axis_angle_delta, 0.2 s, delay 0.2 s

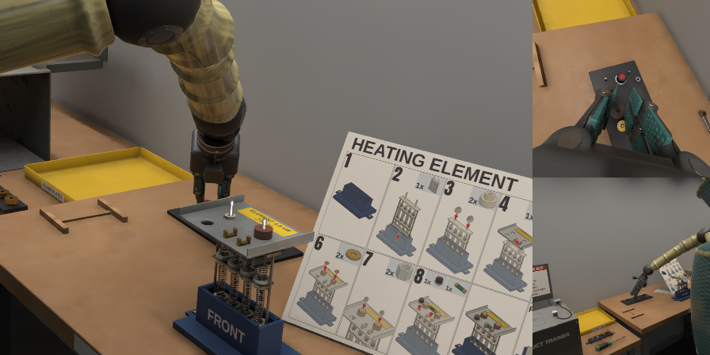R 870 62 71, 25 50 -83, 89 -45 0, 23. Camera 169 -1254 646, 49 80 -34, 86 -50 9

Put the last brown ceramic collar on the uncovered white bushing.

position: -2.1 -5.8 6.1; rotation: -0.09 0.10 -0.99 11.7; gripper: 1.7
